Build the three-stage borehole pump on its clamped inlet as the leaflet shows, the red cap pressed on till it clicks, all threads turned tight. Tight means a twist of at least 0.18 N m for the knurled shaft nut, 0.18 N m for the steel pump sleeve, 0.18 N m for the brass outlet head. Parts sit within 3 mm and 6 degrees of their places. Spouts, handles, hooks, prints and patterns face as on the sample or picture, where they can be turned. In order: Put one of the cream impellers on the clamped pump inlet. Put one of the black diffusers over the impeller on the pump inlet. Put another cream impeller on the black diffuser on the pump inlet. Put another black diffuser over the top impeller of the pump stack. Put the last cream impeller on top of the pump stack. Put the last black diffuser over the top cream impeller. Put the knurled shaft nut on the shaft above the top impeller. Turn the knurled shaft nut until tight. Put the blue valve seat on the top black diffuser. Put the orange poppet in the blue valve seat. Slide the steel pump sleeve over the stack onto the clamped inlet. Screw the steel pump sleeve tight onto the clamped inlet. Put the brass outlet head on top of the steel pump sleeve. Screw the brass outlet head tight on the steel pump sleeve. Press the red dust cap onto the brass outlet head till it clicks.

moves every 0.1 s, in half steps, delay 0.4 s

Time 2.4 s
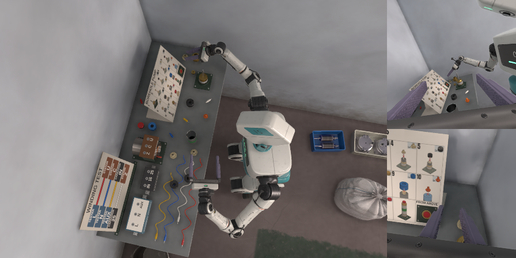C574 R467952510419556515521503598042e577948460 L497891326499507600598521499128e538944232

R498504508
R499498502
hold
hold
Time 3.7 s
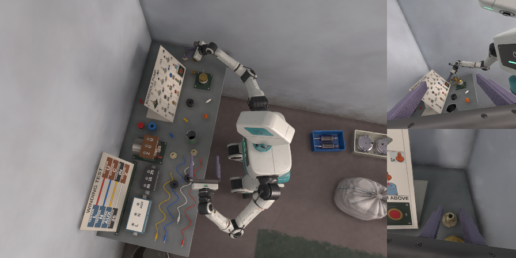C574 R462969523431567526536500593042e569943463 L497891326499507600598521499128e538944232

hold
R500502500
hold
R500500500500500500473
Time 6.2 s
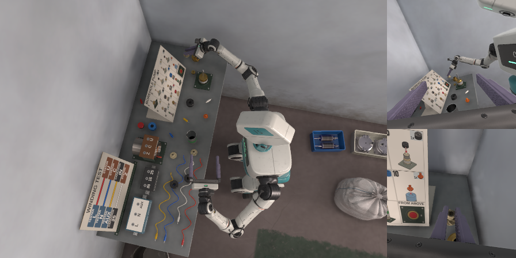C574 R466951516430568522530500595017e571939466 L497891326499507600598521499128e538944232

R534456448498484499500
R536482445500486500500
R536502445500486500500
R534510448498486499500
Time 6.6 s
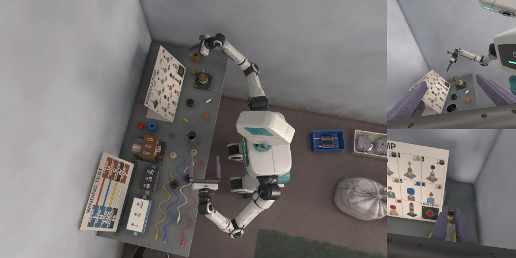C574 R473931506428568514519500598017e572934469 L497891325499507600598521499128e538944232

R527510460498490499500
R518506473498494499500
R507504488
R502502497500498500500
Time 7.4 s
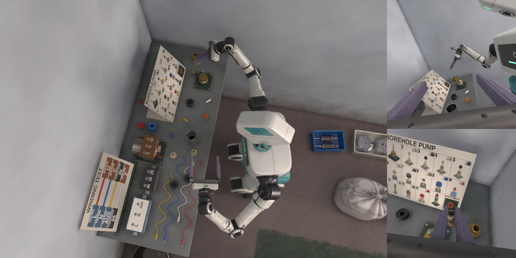C574 R485927488427569502503500600017e575940466 L497891326499507600598521499128e538944232

R521502468e523510492
R528504456e533510491
R529506454e535510490
R526506459e535506490
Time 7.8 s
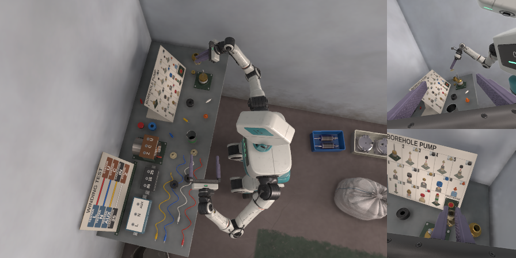C574 R486927487427568502503500600017e576941465 L497891326499507600598521499128e538944232

R518508473e524506491
R508514486e512510491
R501518494
R501520498
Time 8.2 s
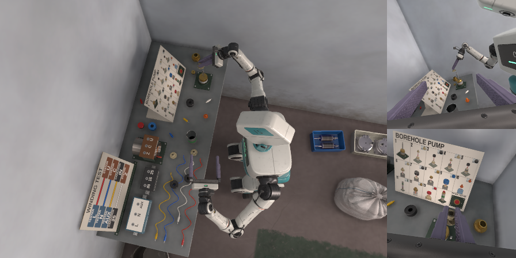C574 R491928479427568503503500600017e582943463 L497891325499507600598521499128e538944232

R502520501
R500522500
R500522500
R500522500
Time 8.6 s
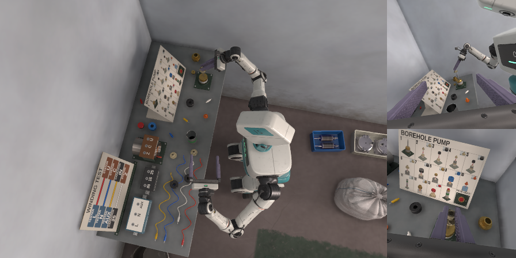C574 R493931475427568502503500600017e586945461 L497891326499507600598521499128e538944232

R500526500
R500532500
R500540500
R500546500
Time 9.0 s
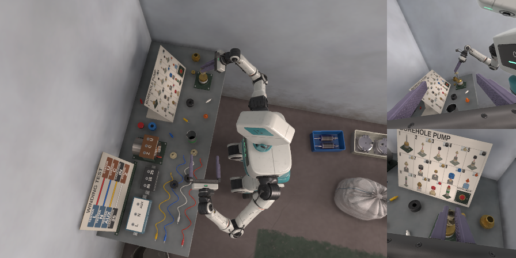C574 R494936475427568502503500600017e587948459 L497891326499507600598521499128e538944232

R500546500
R500544500
R500538500
R500530500
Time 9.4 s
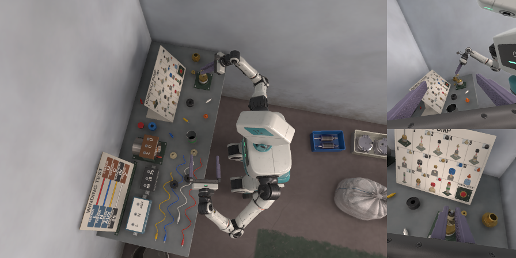C574 R494943475427568502503500600017e590952455 L497891326499507600598521499128e538944232

R500520500
R500512500
hold
R500502500
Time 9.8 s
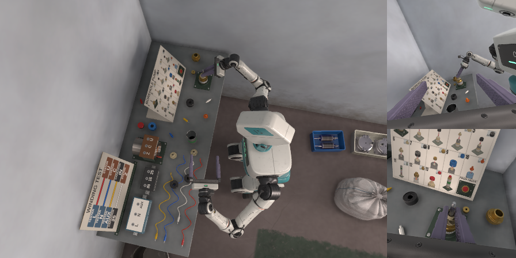C574 R494952475427568502503500600017e593956449 L497891326499507600598521499128e538944232

hold
hold
R500502500500500500524
R500500500
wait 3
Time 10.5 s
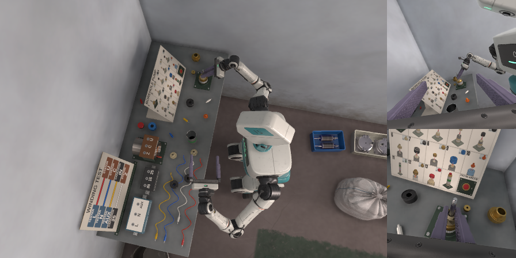C574 R494955475427568502503500600017e594957447 L497891325499507600598521499128e538944232

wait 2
R509494501 L491512495498496499460
R522488499 L478528490496490495460
R539478497 L464550482492482491460
R551468499 L452570475488476489500
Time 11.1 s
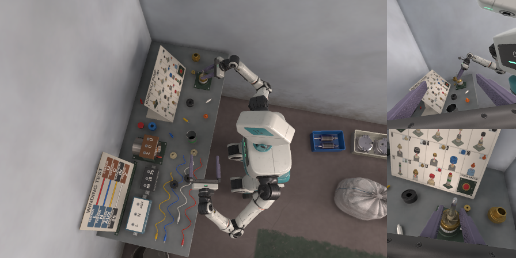C574 R494955475427568502503500600041e594957447 L497891326499507600598521499128e538944232

R553458500 L446580469486472488460
R545452503 L440584468485470487474
R528456504 L438586467484468484500
R513466505e503478523 L439588465484468484500
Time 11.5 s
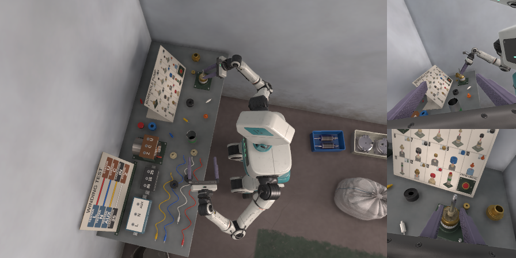C574 R498952475427568502503500600041e596957447 L493897323492511599598518506117e542945230

R505480503e506482517 L441588466485468487500
L441588466485470487500
L440588463484470484500
L441586462484468484500
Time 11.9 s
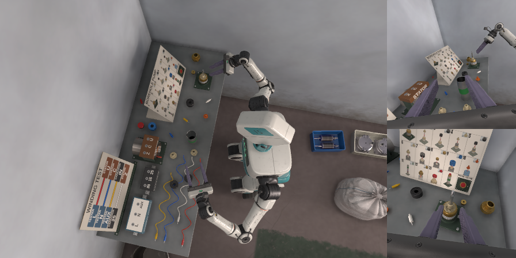C574 R508943475427568502503500600041e599954449 L480916316472523593596509526070e551945225

L443586463485468487500e501506505
L443586463485468487500e496512511
L446582465486470485500
L452574468486474488500
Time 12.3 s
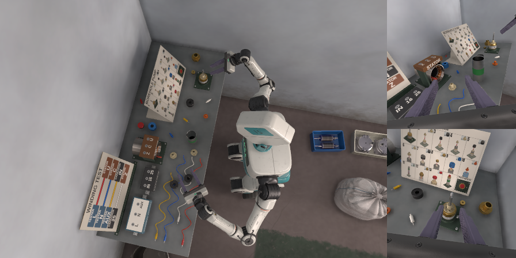C574 R509940476427568502503500600041e599952451 L467935308455537581588502547070e556945222

L464556475489480491500
L477534484494486494500
L489516491497492498500
hold
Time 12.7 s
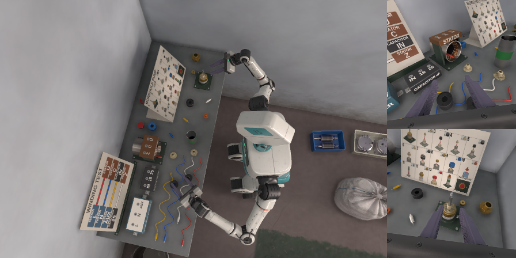C574 R509940476427568502503500600041e599952451 L454954300443551565575500566070e555947224

hold
hold
L497510505
L493520508
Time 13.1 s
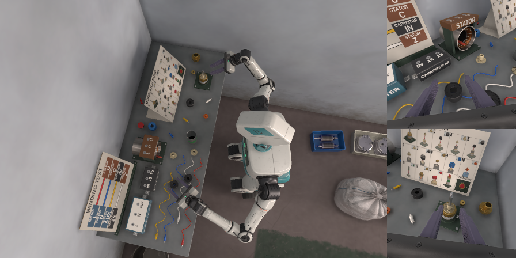C574 R509940476427568502503500600041e599952451 L449963296439557555567500574070e553948226

L490530510
L490538510
L493538508
L498532503
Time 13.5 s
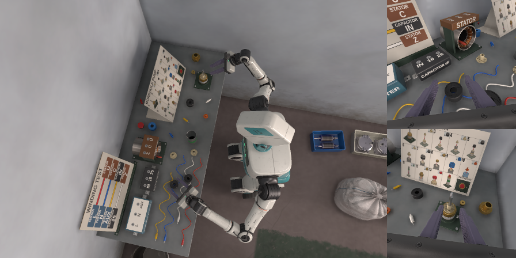C574 R509940476427568502503500600041e599952451 L448964297439557555567500574070e553949227

L500524500
L500516500
L500508500
hold
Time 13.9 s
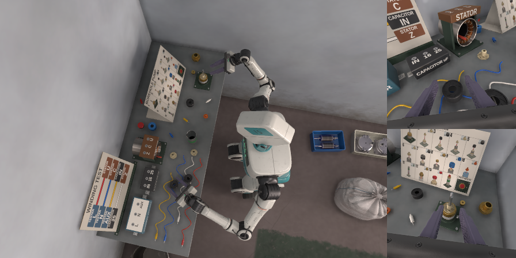C574 R508940476427568502503500600041e599952451 L446971299439557555567500574070e553952229

hold
hold
L500500500501500498480
hold
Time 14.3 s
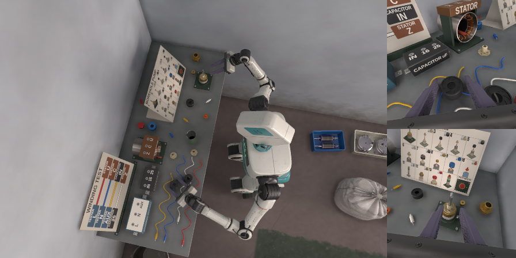C574 R509940476427568502503500600041e599952451 L446975299439557555567500574070e554953230

hold
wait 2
L500500500500500500496
hold
hold
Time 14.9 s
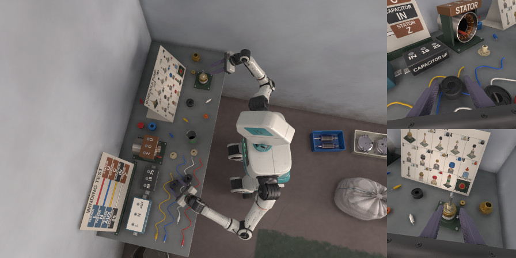C574 R509940476427568502503500600041e599952451 L446975299439557555567499574057e554953230

L500492500
L500478500
L496456502
L495438509
L490422517
L485410526500502500500
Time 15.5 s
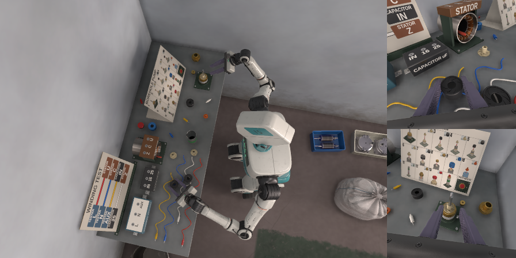C574 R509940476427568502503500600041e599952451 L446974299439557555567499574052e553952230

L484402532
L484400532
L482400531
L481404533500502500500
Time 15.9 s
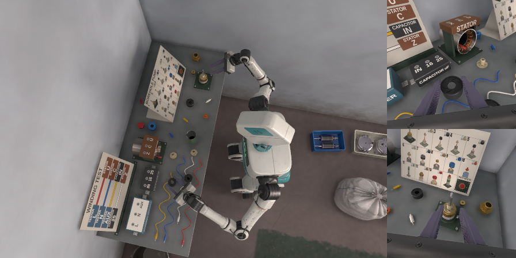C574 R509940476427568502503500600041e599952451 L445959301439557555567500574052e548949230

L479412536e438460536
L478422538e444462542
L474450545
L470478552499502502500
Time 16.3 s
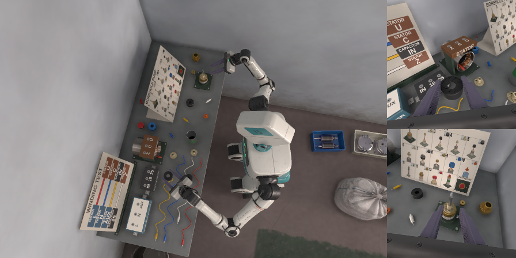C574 R509940476427568502503500600041e599952451 L441937308440557556568500574052e534941234

L468498556
L470506552
L479508541
L485506526
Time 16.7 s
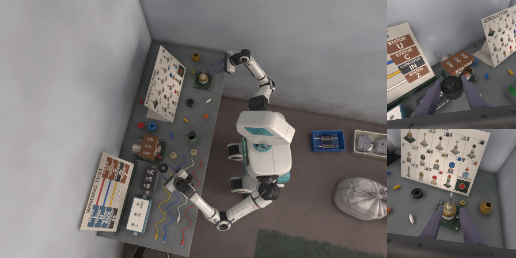C574 R509940476427568502503500600041e599952451 L435923318441558556568500573052e521933242

L493504512
hold
hold
hold
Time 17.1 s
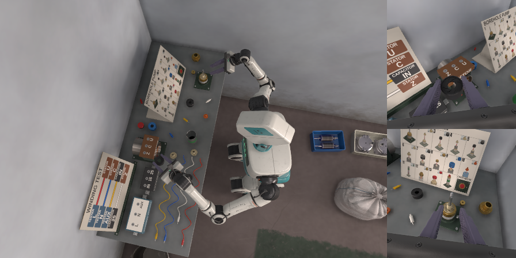C574 R509940476427568502503500600041e599952451 L430924328441558556569500573052e516931251

hold
B499500494
B498500485
B497500474
L501498503 B495500463
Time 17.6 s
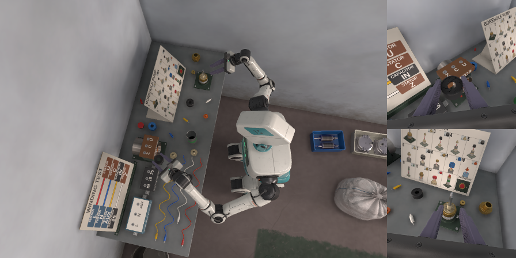C574 R509940476427568502503500600041e599952451 L429925329440557556569500573052e515931252

R502500501 B494500453
L501498503 B493500445
B492501438
R502500501 L501500503 B491501432
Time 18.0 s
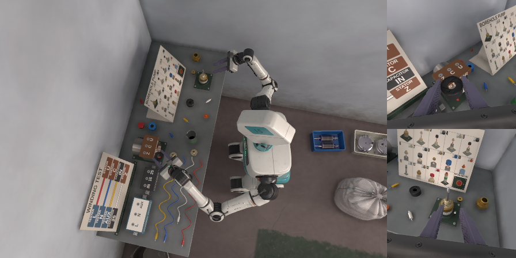C574 R515940479427568505507500600041e605952450 L429925336443558559572500570052e512931255

B491501428
B490500425
B490500423
B490501423
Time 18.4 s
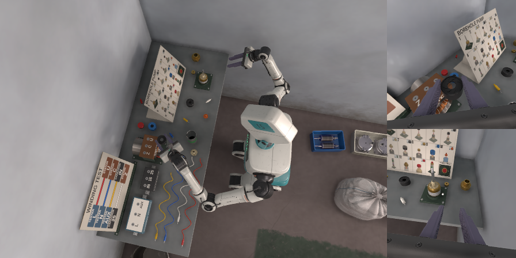C574 R542940489429568517524500597041e626952446 L434925363454558567582500557052e502930269

B490501425
B491501428
B492501433
B492500440
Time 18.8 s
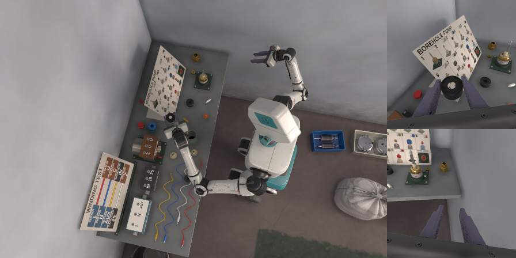C574 R582940496435568533545500589041e654952435 L448925398470558576593500536052e493930291

R498500499 B493500447
B494500455
L498500499 B496500465
R497500501 L497500498 B497500475
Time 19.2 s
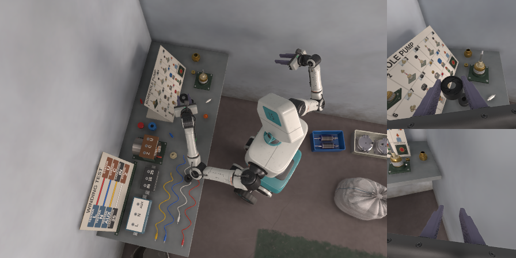C574 R621940494444568547564500577041e677952418 L468925428488558581599500515052e488930314

B498500486
R497500501 L498500496
hold
hold
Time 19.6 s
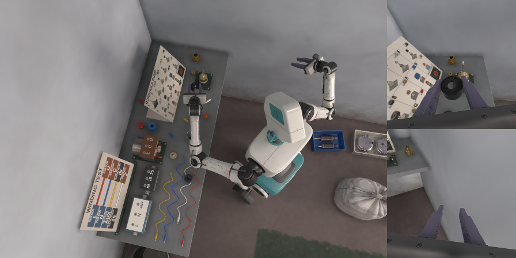C574 R645940487451568554574500567041e690952404 L484925444499558582600500501052e488930329

hold
hold
L505502515
L511506534
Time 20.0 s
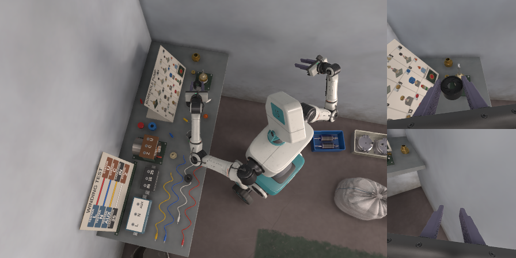C574 R649940486452568555576500565041e692952402 L487925446501558582600500498052e488931331

L517510558
L521514576
L524516583502502501500
L523516580
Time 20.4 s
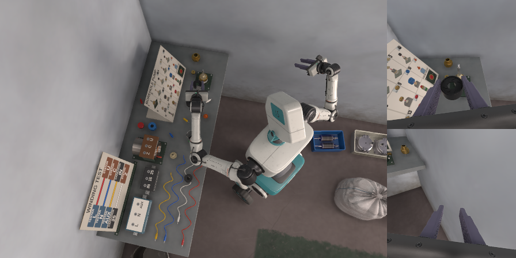C574 R649940486452568555576500565041e692952402 L488925448502558582600500498052e488930332

L521514572
L519510564
L514508547500500500500
L508506530
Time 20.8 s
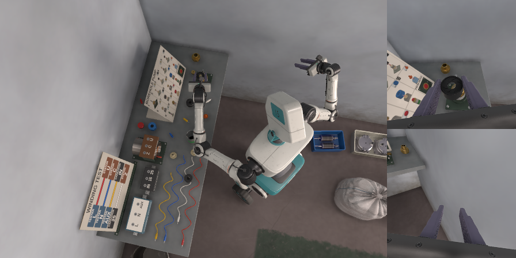C574 R649940486452568555576500565041e692952402 L492928465503558582600500497052e494927343

L504502514
hold
hold
L498500499
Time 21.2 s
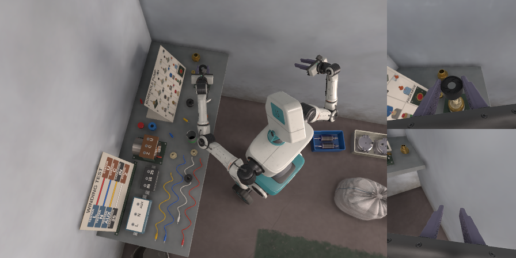C574 R649940486452568555576500565041e692952402 L496931477503558582600500496052e500923353

hold
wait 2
L497500501
hold
hold
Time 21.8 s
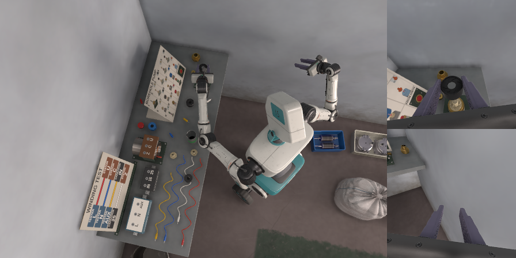C574 R649940486452568555576500565041e692952402 L496931478503558582600500497052e501922354

hold
L501506498
L501514498501500498500
L500528500
L500542500
L500554500
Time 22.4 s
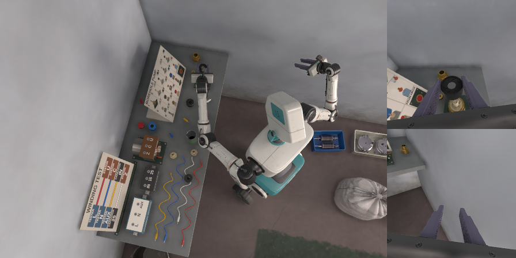C574 R649940486452568555576500565041e692952402 L496931478503558582600500497052e501922355

L500556500
L500558500
L500556500e513530494
L500546500
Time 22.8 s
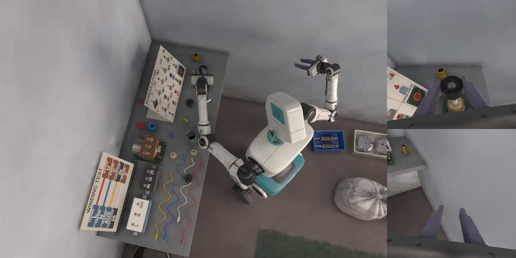C574 R649940486452568555576500565041e692952402 L496937478503557582600499497052e501925353

L502536501
L500528500
L500520500
L500514500
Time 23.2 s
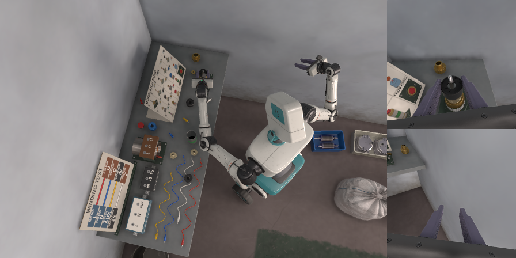C574 R649940486452568555576500565041e692952402 L496949478503557582600499497052e503932351

L500508500
L500504500
hold
hold
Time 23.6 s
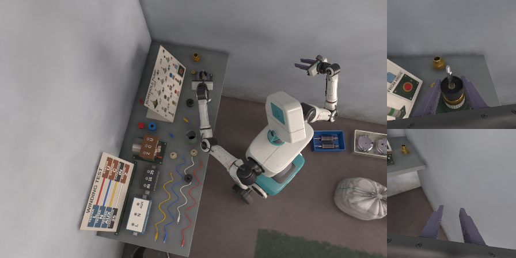C574 R649940486452568555576500565041e692952402 L496956478503557582600499497052e505935351

L500500500500500500519
hold
hold
hold
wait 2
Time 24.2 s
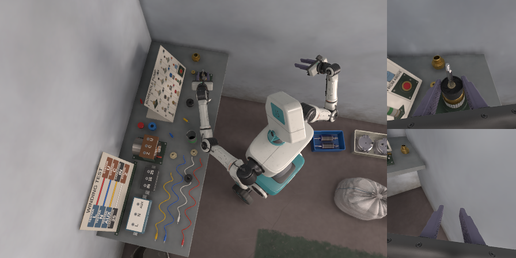C574 R649940486452568555576500565041e692952402 L496957478503557582600499497052e505935350

hold
L499494490
L500488477
L499480462
L495472449
L490466437
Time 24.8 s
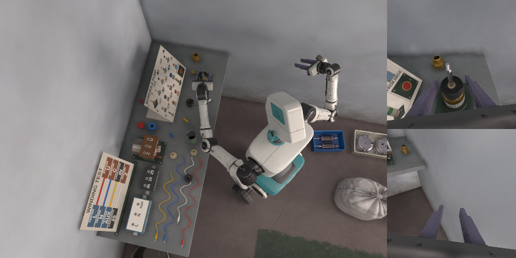C574 R649940486452568555576500565041e692952402 L496957478503557582600499497071e505935350

L483462430498498499471
L472458424
L463456419498498499500
L456454415498496499500
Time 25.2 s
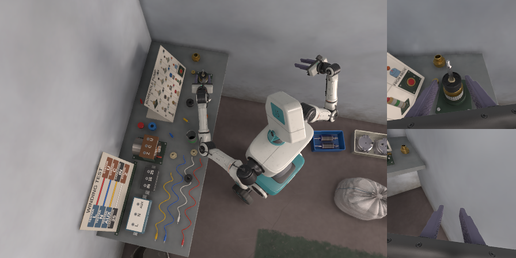C574 R649940486452568555576500565041e692952402 L495952470503557582600500497071e501938344

L454454416498496499500e471494442
L454454416498496499500
L456454415497496501500
L457458413497494501500
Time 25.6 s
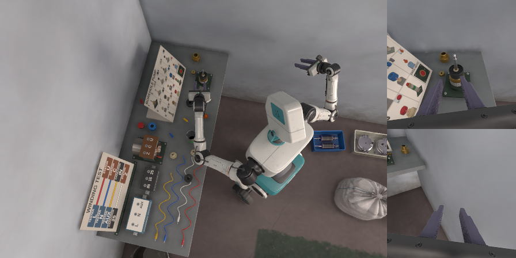C574 R649940486452568555576500565041e692952402 L490943454501557582600499499042e493938331

L463464412
L477478408498496499500
L489490403498494499500
L499504401
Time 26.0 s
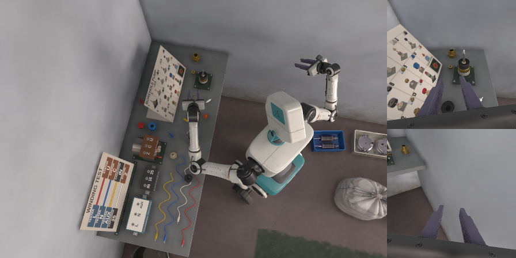C574 R649940486452568555576500565041e692952402 L480933435498558581600500502042e486936318

L506512397498496499500
L508516394498494499500e521500387
L510516395
L510516402498496499500
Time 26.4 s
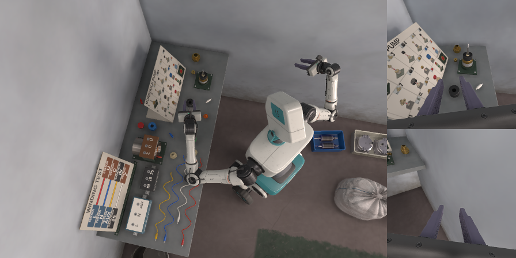C574 R649940486452568555576500565041e692952402 L474928414495559581600500507042e484934300

L509514408498496499500e544486399
L511514409498496499500e559522425
L510514406498496499500e570548446
L507516403498496499500e580554453
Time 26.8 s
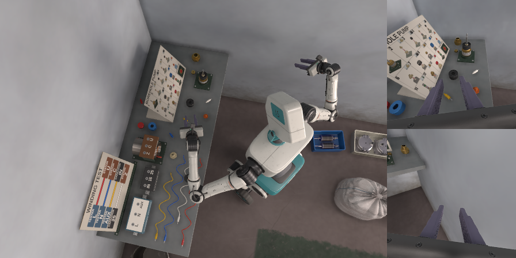C574 R649940486452568555576500565041e692952402 L476931391492559580599500510042e488934275

L508516398498496499500e588552458
L507520400497494501500e591552469
L506528409497494501500
L504546433498494499500
